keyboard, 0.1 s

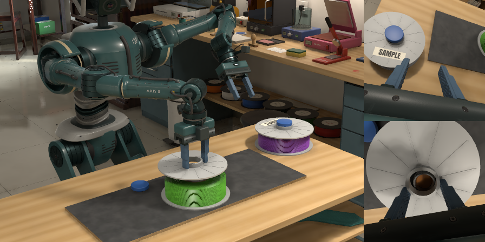R 19 706 1578, 0 100 -1, 79 1 61, 57. L 196 645 1988, 34 74 -59, -82 -8 -57, 56. Base. Camera 1679, -1 35 94, 100 3 0

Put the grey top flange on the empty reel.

R> d2 s3 x10
